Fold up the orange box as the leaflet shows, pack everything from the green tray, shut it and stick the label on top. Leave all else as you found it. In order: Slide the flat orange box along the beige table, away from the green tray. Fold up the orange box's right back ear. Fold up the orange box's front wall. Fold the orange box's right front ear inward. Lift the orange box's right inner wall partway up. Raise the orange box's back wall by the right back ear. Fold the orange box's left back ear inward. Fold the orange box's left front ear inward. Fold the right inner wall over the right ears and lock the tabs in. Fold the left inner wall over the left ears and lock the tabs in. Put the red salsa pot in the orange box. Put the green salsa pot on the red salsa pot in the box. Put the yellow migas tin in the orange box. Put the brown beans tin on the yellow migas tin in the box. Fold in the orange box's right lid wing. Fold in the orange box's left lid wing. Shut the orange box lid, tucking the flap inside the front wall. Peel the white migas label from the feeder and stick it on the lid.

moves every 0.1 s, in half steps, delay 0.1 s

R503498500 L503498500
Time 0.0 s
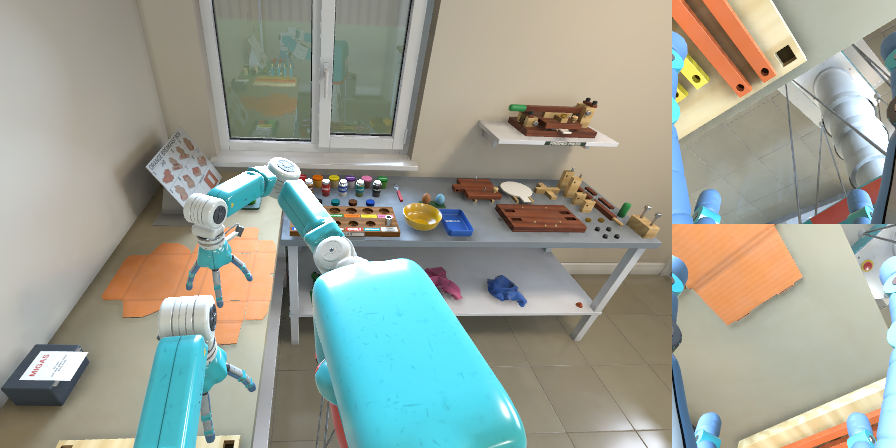C535 R428659412500600500526500403126t500427623i572500623m500572623r428500623e460618476 L444658339501600500475500597126t500573623i573500623m500427623r427500623e460619270

B499500498
B495500492
B490500484
B486500475
L504496502 B481499467
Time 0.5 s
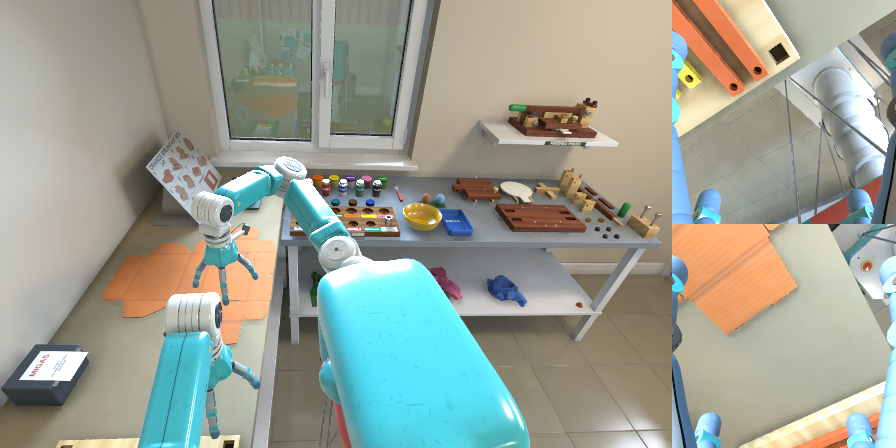C535 R433659415501600500524500403126t500427623i572500623m500572623r428500623e465618478 L447658342501600500478500598126t500573623i573500623m500427623r427500623e461619272

R501498502 B476499459
L501496502 B472498449
R504496502 B469498440
B464497428
L504498502 B461497418
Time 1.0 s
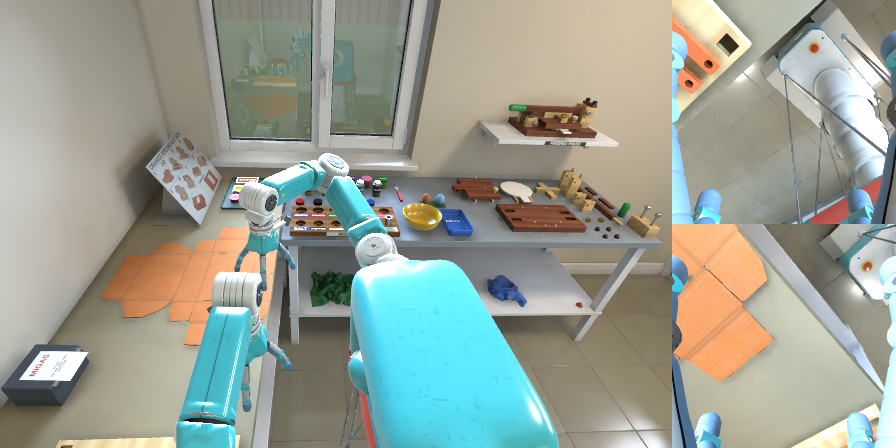C535 R461659430500600500509500400126t500427623i572500623m500572623r428500623e504618488 L464658356501600500493500600126t500573623i573500623m500427623r427500623e467619285

R503498500 B458497408
R502498503 L501498502 B455496401
B453495397
B452494394
B451493391
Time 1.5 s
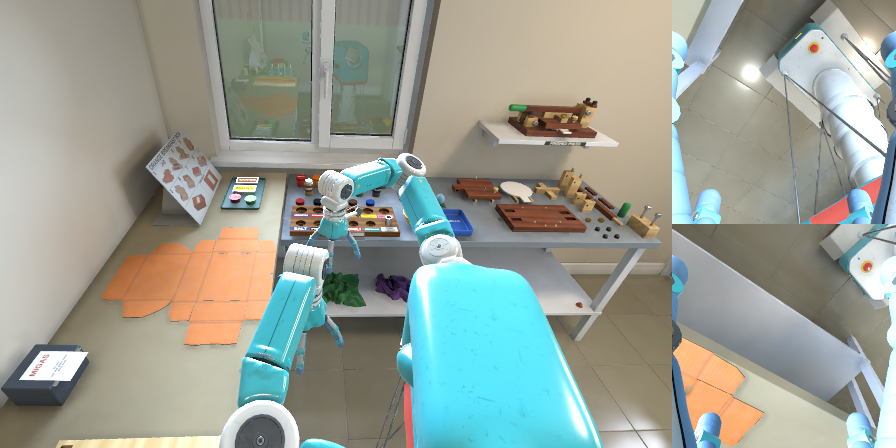C535 R504659446500600499486499401126t500427623i572500623m500572623r428500623e553618492 L489658373501600500516500599126t500573623i573500623m500427623r427500623e475619301

R500498500500502500500 L500498500 B450492389
R502496499 B450490390
B450489390
B453487392
L498498501500502500500 B454487392
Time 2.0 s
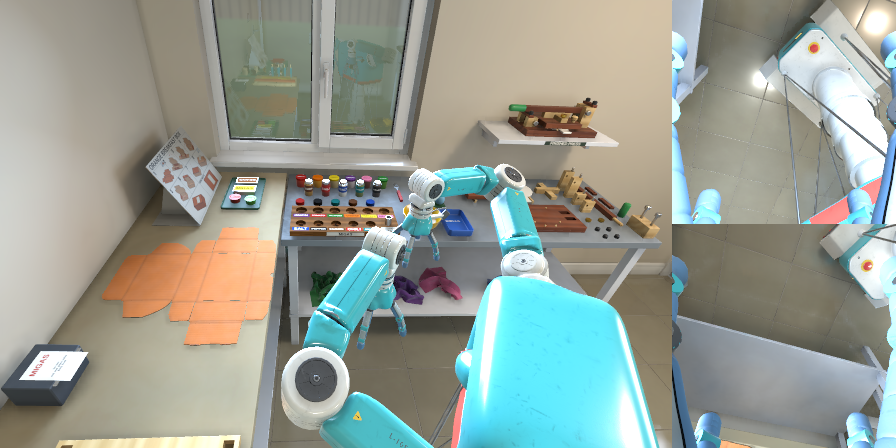C535 R568659450500600499454499411126t500427623i572500623m500572623r428500623e634618476 L530658386500600500547500588126t500573623i573500623m500427623r427500623e495619324

B455486391
B457485396
L499498498 B460483403
B462482405
B465482409
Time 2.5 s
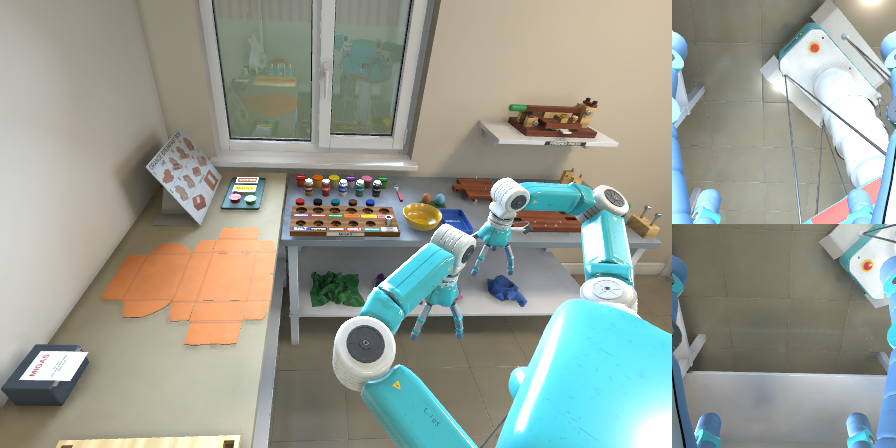C535 R612659441500600499433499425126t500427623i572500623m500572623r428500623e679618453 L560658389500600499568500574126t500573623i573500623m500427623r427500623e510619336

B468480418
B471479423
B475478428
R498498501 B479477436
L497498500 B484476444
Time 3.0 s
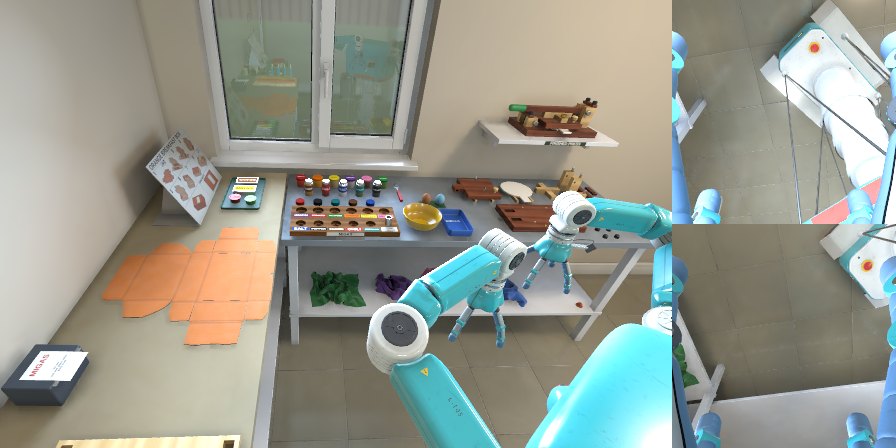C535 R643659428500600500421499439126t500427623i572500623m500572623r428500623e713618425 L583658385500600499580500560126t500573623i573500623m500427623r427500623e524619343

R498498501500498500500 L497498500500498500500 B488475452
R498498501 B492474461
B498473471
R498498501 B504472479
L500500503 B511471489
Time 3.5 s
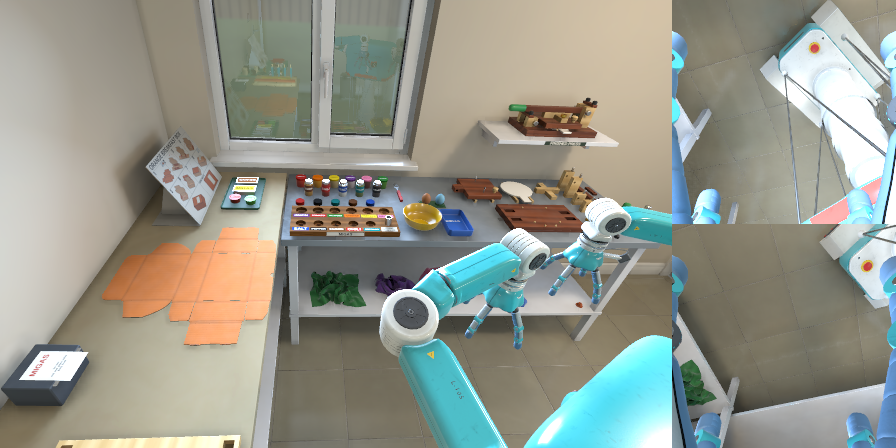C535 R661659422499600500414499450126t500427623i572500623m500572623r428500623e731618407 L595658388500600500587500549126t500573623i573500623m500427623r427500623e531619355

B517471493
R497498500 B523470484
B529469474
B533469466
B538468458
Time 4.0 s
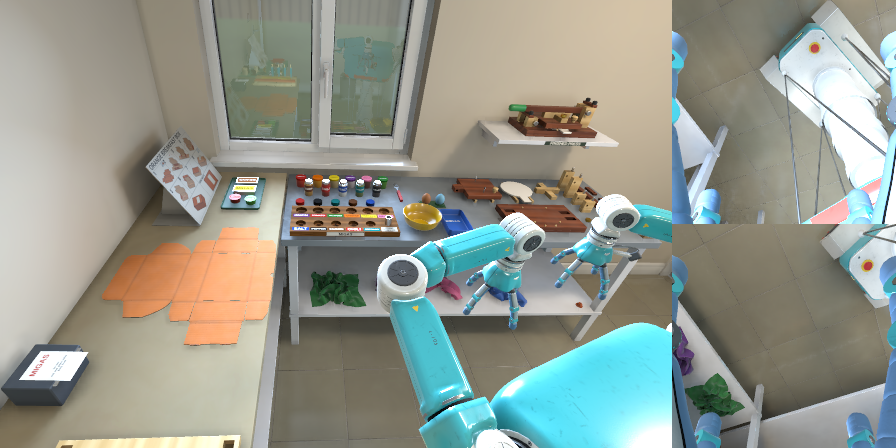C535 R668659428499600500408499461126t500427623i572500623m500572623r428500623e735618405 L598658403500600500593500537126t500573623i573500623m500427623r427500623e531619375

R502498499 B543466452
B546464447
B548463443
L502498499 B549461442
B549459443
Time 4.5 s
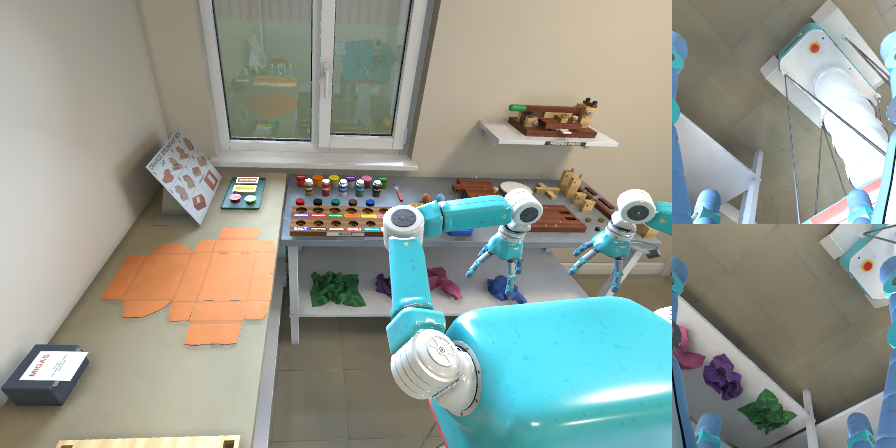C535 R688659437499600500401499490126t500427623i572500623m500572623r428500623e746618395 L614658434500600500600500509126t500573623i573500623m500427623r427500623e543619430

B549458443
B547456446
B545454451
R502498499 B541452457
B538450463
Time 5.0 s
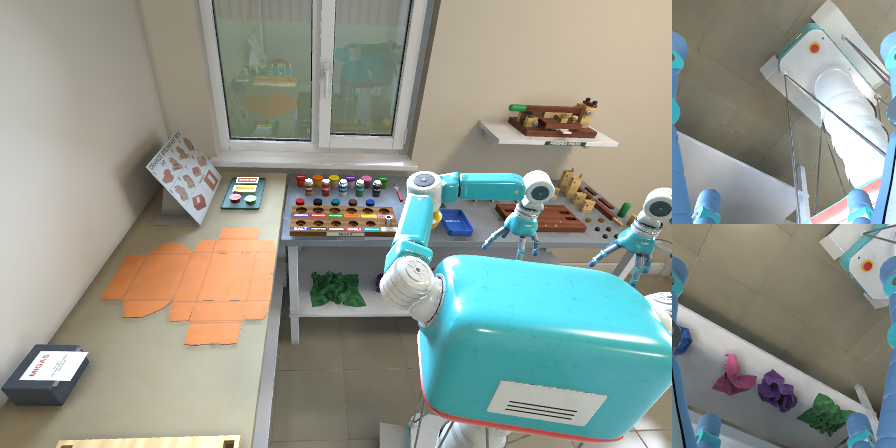C535 R708659440499600500402499518126t500427623i572500623m500572623r428500623e752618383 L636658457500600499598500481126t500573623i573500623m500427623r427500623e566619472

B536449470
B532447479
B528447488
R499496498 L499496498 B523446497
B516445507
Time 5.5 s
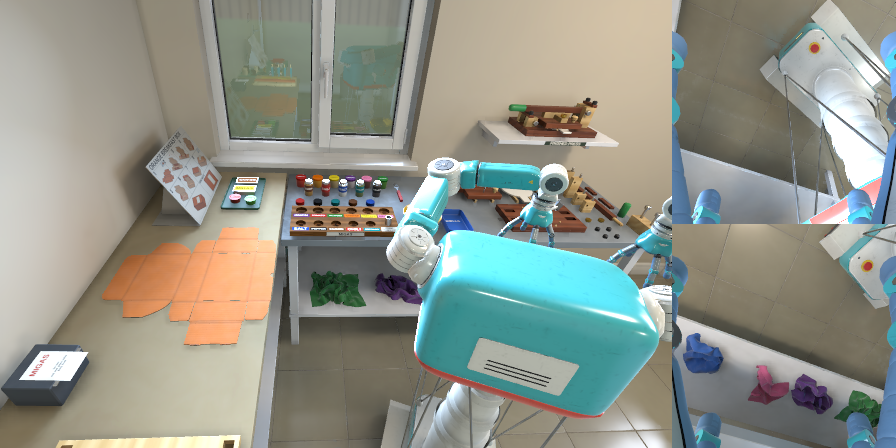C535 R719659439499600500405499532126t500427623i572500623m500572623r428500623e754618376 L650658467499600499594500466126t500573623i573500623m500427623r427500623e584619493

R498496497
hold
hold
hold
hold
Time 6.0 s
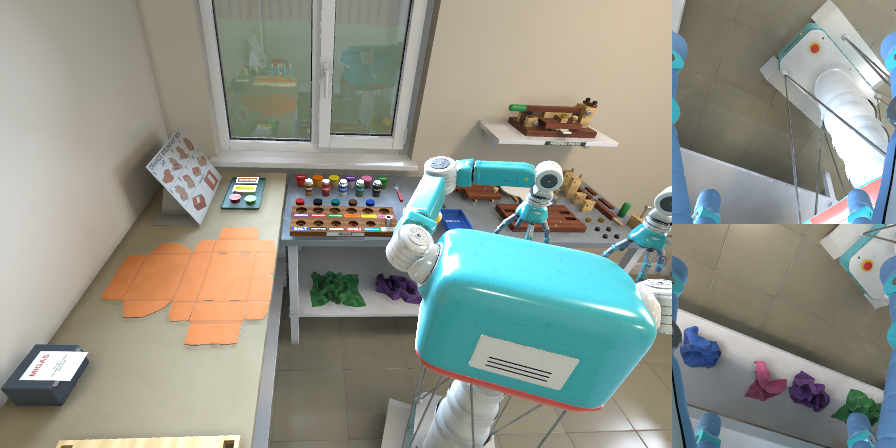C535 R717659445499600500404499528126t500427623i572500623m500572623r428500623e755618383 L648658470500600499595500470126t500573623i573500623m500427623r427500623e580619492

hold
hold
hold
hold
B500500500
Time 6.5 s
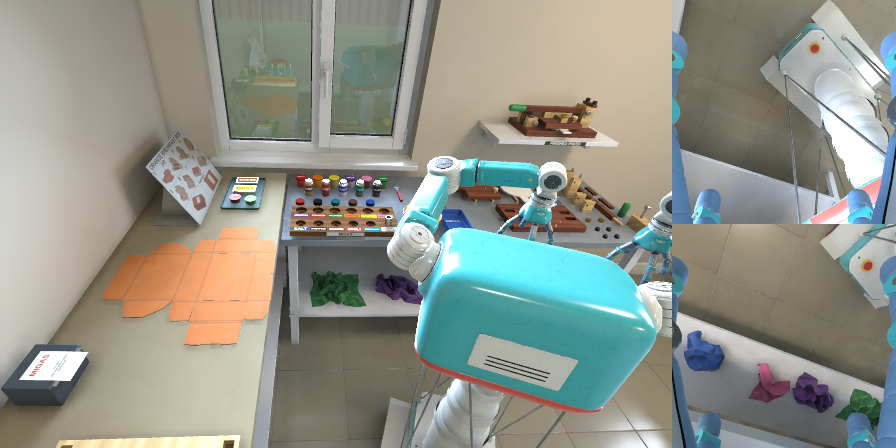C535 R718659443499600500405499530126t500427623i572500623m500572623r428500623e755618381 L649658469500600500595500468126t500573623i573500623m500427623r427500623e582619493

B501500500
B503500507
B508499521
B509499525
B511500530
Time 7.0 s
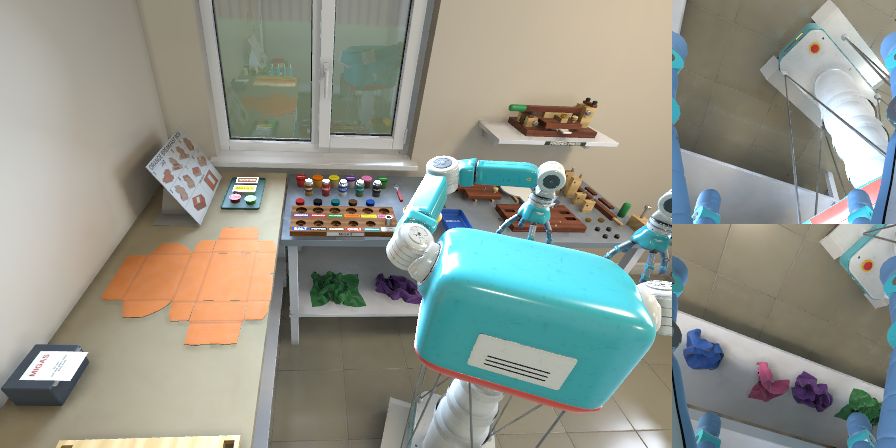C535 R717659447499600500404499528126t500427623i572500623m500572623r428500623e755618385 L648658472500600499596500471126t500573623i573500623m500427623r427500623e580619494

R499496496 B513501534
B514502539
B515503545
L498498501 B517504549
B519506551
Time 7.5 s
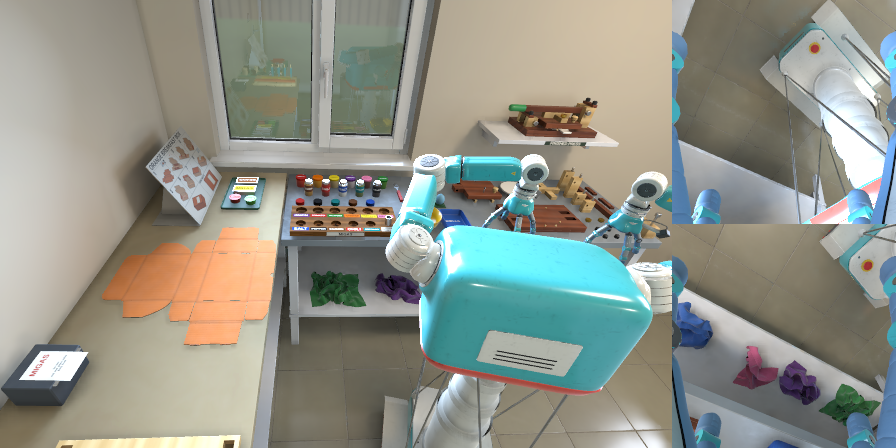C535 R711659469499600500401499513126t500427623i572500623m500572623r428500623e758618415 L639658483500600500599500485126t500573623i573500623m500427623r427500623e568619495

R498498501 B521508552
B522509551
B524511548
B525513545
B526515548
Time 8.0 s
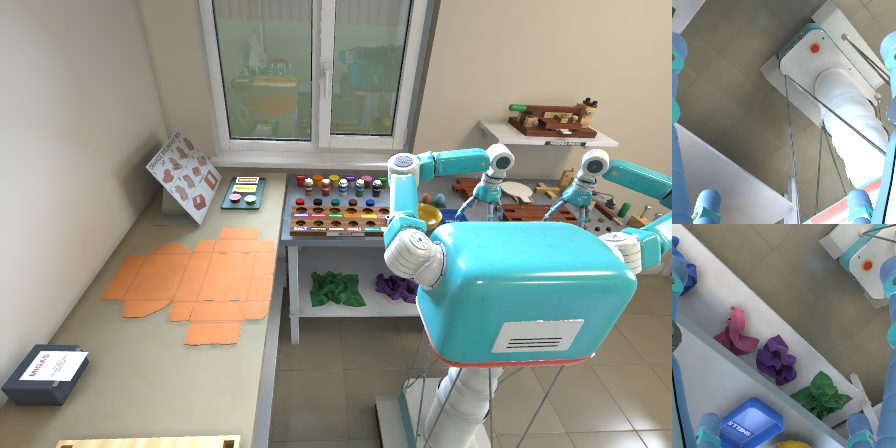C535 R692659505499600500401499488126t500427623i572500623m500572623r428500623e752618465 L619658500500600500599500511126t500573623i573500623m500427623r427500623e548619494

B526517552
B528519556
L499498498 B529521558
R498498501 B530522559
B532525561
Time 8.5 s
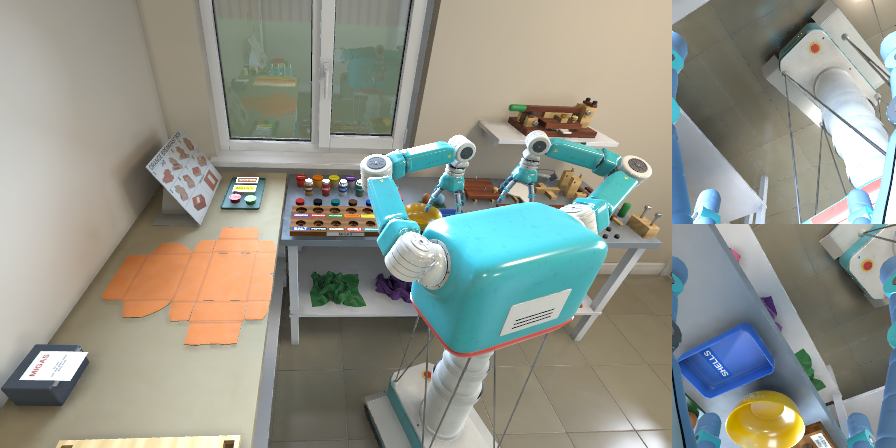C535 R665659537499600500407499463126t500427623i572500623m500572623r428500623e736618507 L595658513500600499593500536126t500573623i573500623m500427623r427500623e530619490

B533527562
B534529563
R499498498 B536531563
B536533563
B535534563
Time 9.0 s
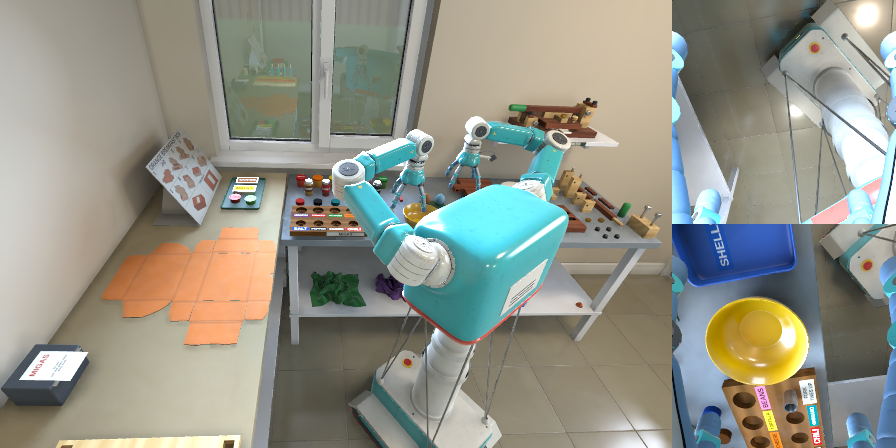C535 R622659565500600499423499436126t500427623i572500623m500572623r428500623e699618558 L563658520500600500578500563126t500573623i573500623m500427623r427500623e508619479

B536537561
B535539559
L497498500 B533540559
B532542557
B530545552
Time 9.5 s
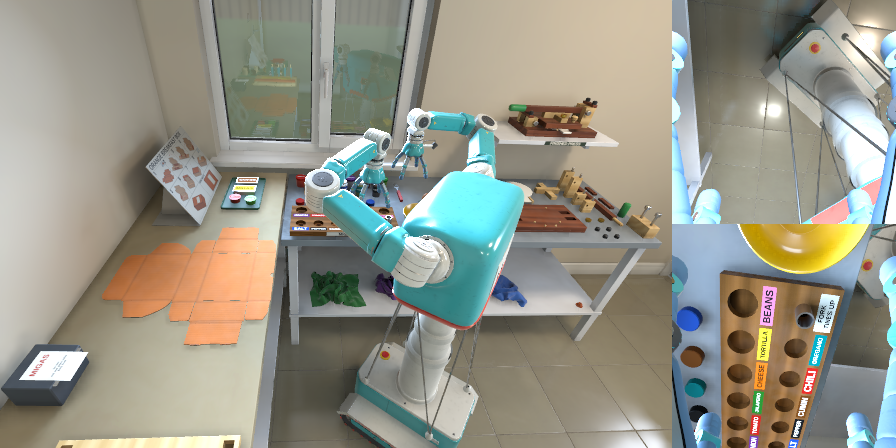C535 R572659579500600499446499416126t500427623i572500623m500572623r428500623e647618597 L529658519500600500555500584126t500573623i573500623m500427623r427500623e490619462

B529547550
B528549547
B526550543
B524552539
B522554535
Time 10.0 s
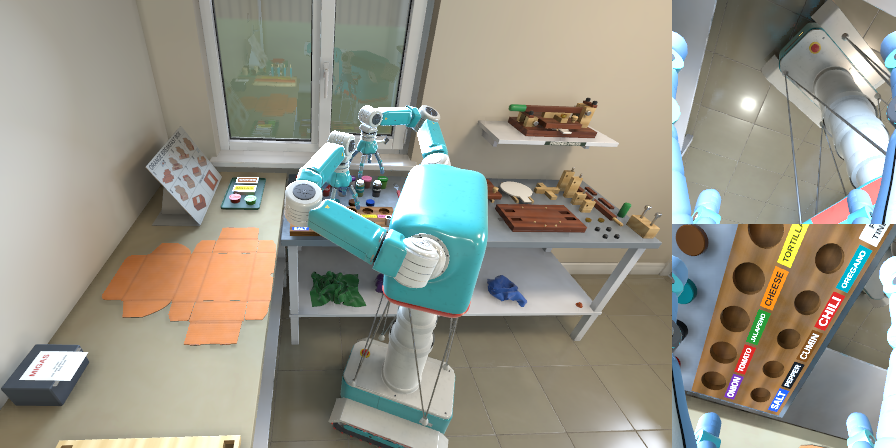C535 R524659579500600499472499404126t500427623i572500623m500572623r428500623e585618618 L500658510500600500530500596126t500573623i573500623m500427623r427500623e477619442

B520556531
B518557526
R502498499 B515559521
B513560515
B511562510
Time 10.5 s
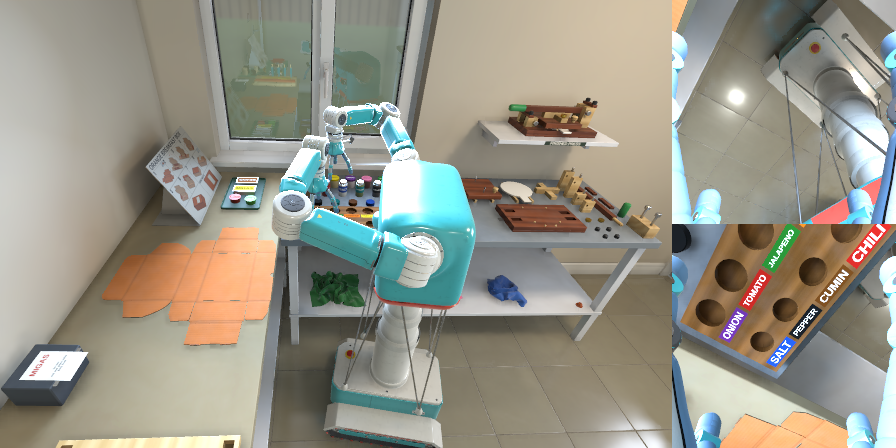C535 R494659573500600499489499401126t500427623i572500623m500572623r428500623e548618621 L482658500500600500512500599126t500573623i573500623m500427623r427500623e472619429

L503498500 B508563505
B505564500
R506496501 B503565493
B500566487
hold
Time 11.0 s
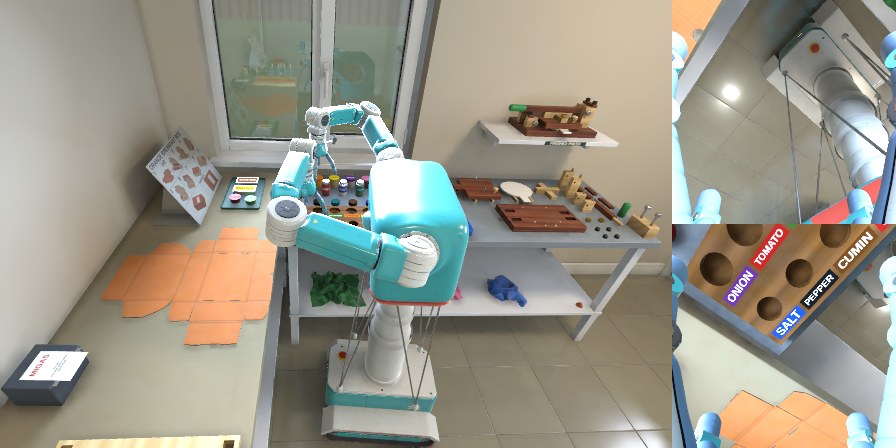C535 R483659569500600499496499400126t500427623i572500623m500572623r428500623e533618621 L475658496501600500506500600126t500573623i573500623m500427623r427500623e470619425

hold
hold
hold
hold
hold
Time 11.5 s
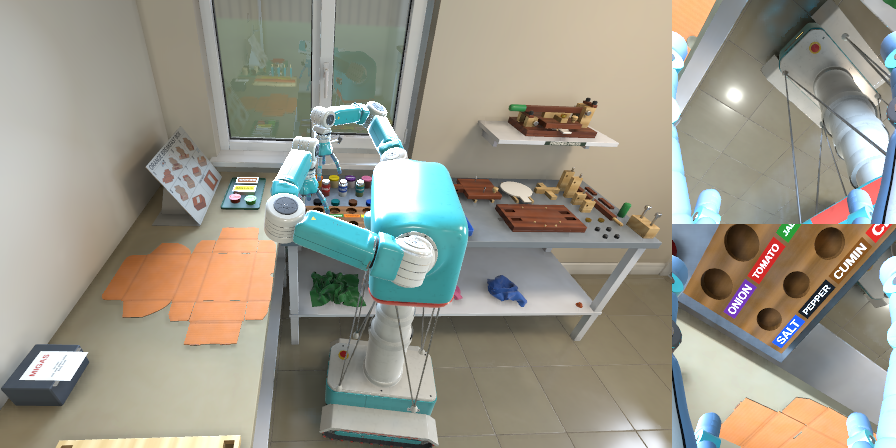C535 R486659571500600499493499400126t500427623i572500623m500572623r428500623e539618621 L477658497500600500509500600126t500573623i573500623m500427623r427500623e468619428

hold
hold
hold
hold
B500500502
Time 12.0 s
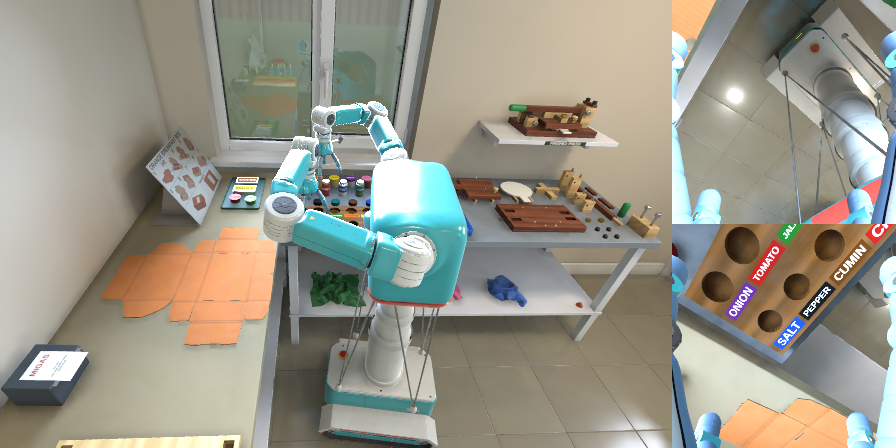C535 R488659572500600499491499400126t500427623i572500623m500572623r428500623e540618621 L477658499500600500511500599126t500573623i573500623m500427623r427500623e468619428

B498500510
B492500529
B487500546
R505494496 B487501552
L502498499 B489503545
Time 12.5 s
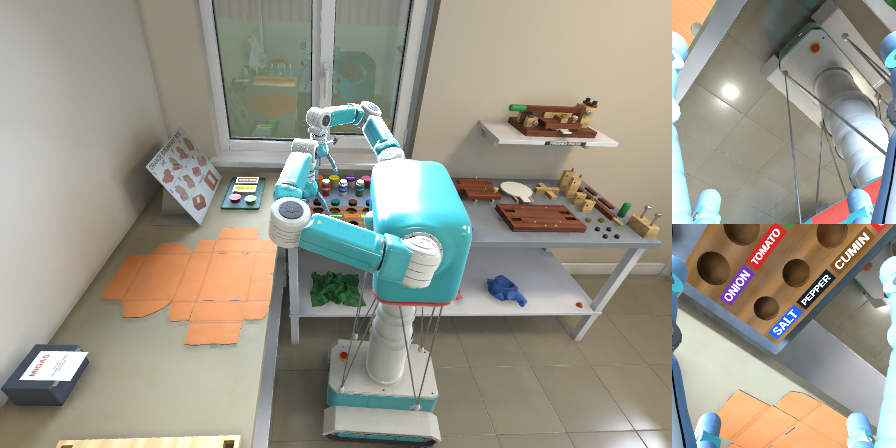C535 R483659567500600499498499400126t500427623i572500623m500572623r428500623e533618621 L478658493500600500504500600126t500573623i573500623m500427623r427500623e472619424

B493505531
R500498500
R502498503 L502496503
R505496503
R506496501
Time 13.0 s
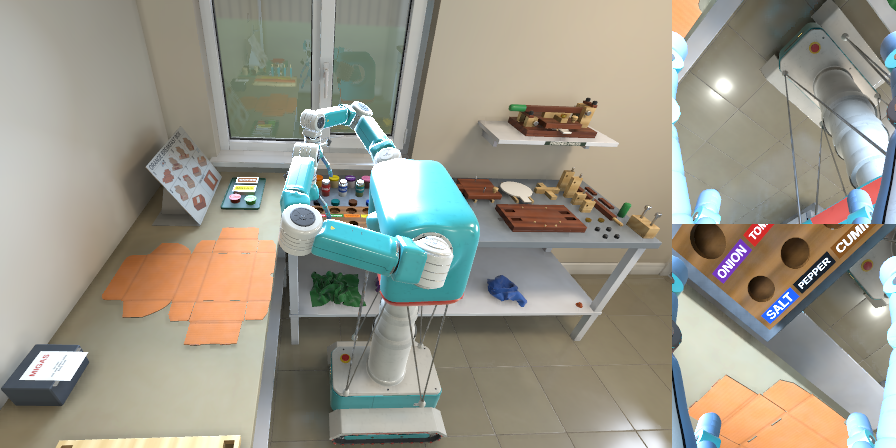C535 R479659562500600499505499400126t500427623i572500623m500572623r428500623e524618618 L479658488501600500497500600126t500573623i573500623m500427623r427500623e479619417

L500498500
hold
hold
hold
Lt500501500i501500500m500499500r499500500 B500500500
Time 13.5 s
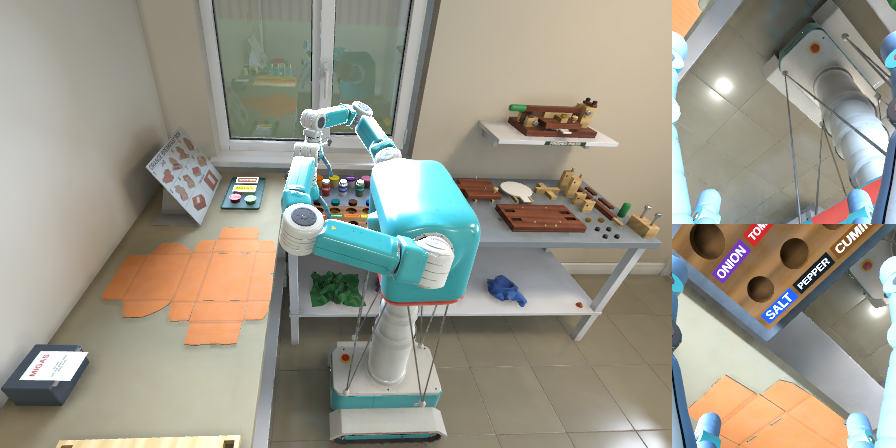C535 R480659562500600499505499400126t500427623i572500623m500572623r428500623e524618618 L479658488500600500497500600126t500573623i573500623m500427623r427500623e479619417

Lt500508497i508500497m500492497r492500497
Lt500519489i519500489m500481489r481500489
Lt500526481i526500481m500474481r474500481
Lt500524480i524500479m500476479r476500479
Li516500484m500484484r484500484
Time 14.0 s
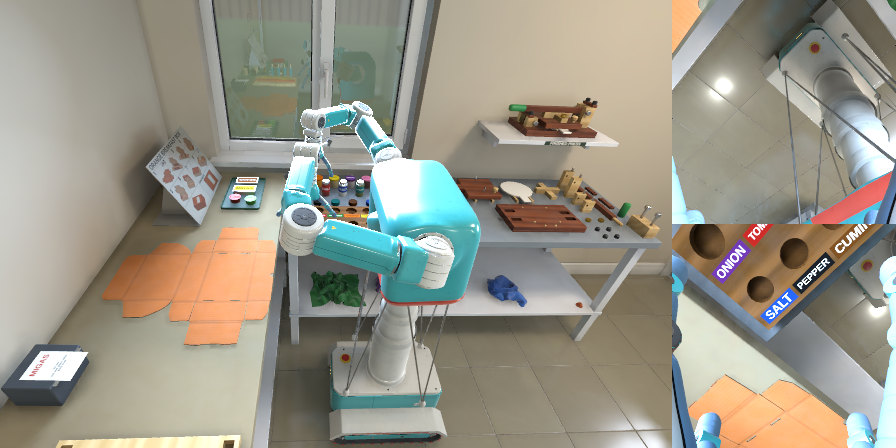C535 R479659562500600499505499400126t500427623i572500623m500572623r428500623e524618618 L479658488501600500497500600126t500598606i597500607m500403608r403500607e479619417

hold
hold
hold
R484502487499476508500t500506500i494500500m500494500r506500500 L488504492500494500500e501490492
R469506474499454518500t500512500i488500500m500488500r512500500 L475510484500488500500e502482480
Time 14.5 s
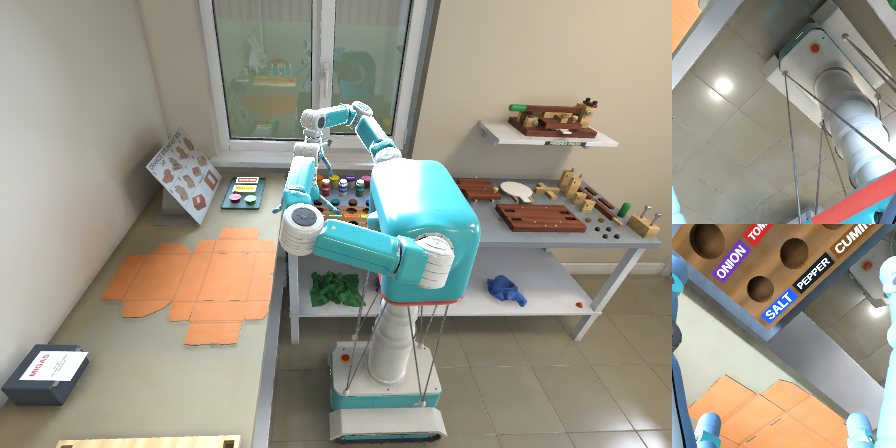C535 R478660561498600499512499401126t500429623i571500623m500571623r429500623e523618618 L478659488501600499495501600126t500604599i602500603m500398603r398500603e480618416

R462508469501446520500t500511500i489500500m500489500r511500500 L468512482500484500500
R461508470501444520500t500509499i490500499m500490499r510500499 L468512482500484500500
R461508470499444521500t500506500i490500500m500490500r510500500 L469514484501486502500
R462508469499444521500t500505500i489500500m500489500r511500500 L471514482501486502500
R462510469498444520500t500505500i488500500m500488500r512500500 L469514481500484500500
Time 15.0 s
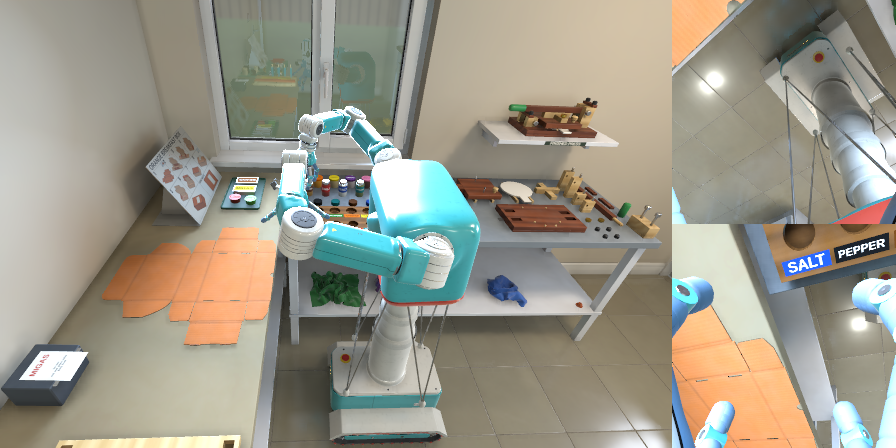C535 R467662553480598493560506420097t500443623i554500623m500553623r446500623e516623616 L469663483500600500481500598126t500604599i602500603m500398603r398500603e479618411

R461508470498446520500t500506500i489500500m500489500r511500500 L468512482500484500500
R462508471499446521500t500508500i489500500m500489500r511500500 L469512484500486500500
R464508470499446521500t500508500i488500500m500488500r512500500 L471512482500486500500
R462508471501446520500t500509500i495500500m500495500r505500500 L471512482498486501500
R462508471501444520500t500508500i495500500m500495500r505500500 L471514482498486501500
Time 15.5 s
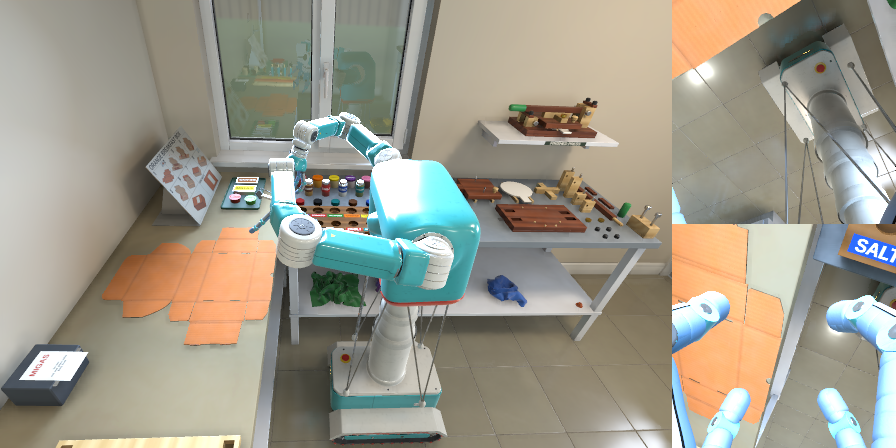C535 R457665545470593480588518455072t500453623i539500623m500539623r461500623e513628615 L461667479501600500468500595126t500604599i602500603m500398603r398500603e479621409

R462510471499444521500t500511500i496500500m500496500r504500500 L471514482500484500500
R462510471499444521500t500507499i487500497m500487497r513500497e484518492 L471512482501484502500
R461508470499444521500t500502500i498500500m500498500r502500500e480522488 L471512482501486502500
R461506470498444520500t500506499i492500498m500492498r508500498e475530484 L471512482500486500500
R459508471498444520500t500502500i504500501m500504501r496500501e472532481 L469512484500486500500
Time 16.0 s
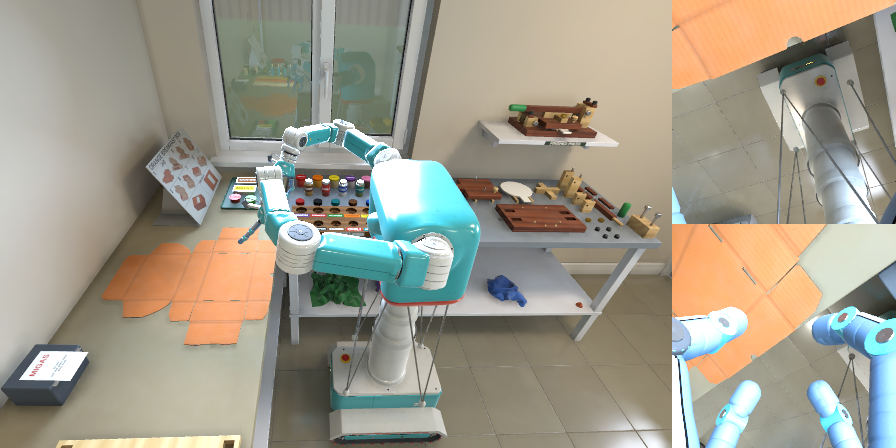C535 R444668535469586460592538509053t500464623i531500623m500531623r469500623e506636612 L451671473500600500454500589126t500605599i602500603m500398603r398500603e478624406

R460510473499446521500e474532480 L471514482500486500500
R461506470499446521500e469526474 L471510482500484500500
R464508470499444521500 L471514482500484500500
R461510470499444521500 L471514482498486501500
R459508471499444521500 L471512482500486503500
